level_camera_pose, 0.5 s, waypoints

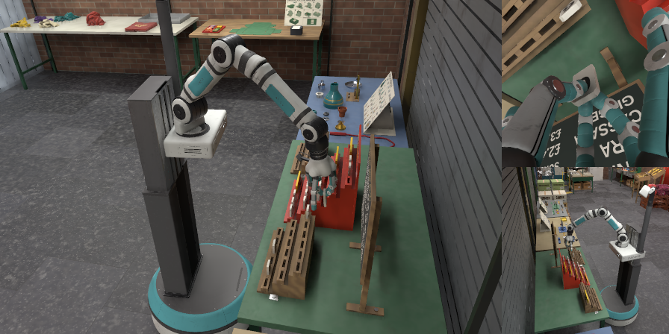R 225 874 1193, 17 98 -5, 96 -18 -22, 5, tips 0 -10 146, 89 -29 145, 6 9 146, -6 9 146, -90 -29 145. Base. Camera 1144, -2 54 84, 100 5 0
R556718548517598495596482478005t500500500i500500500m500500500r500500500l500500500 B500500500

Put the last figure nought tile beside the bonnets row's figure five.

R581708578522598495595478479000t500514491m492490493r507491493
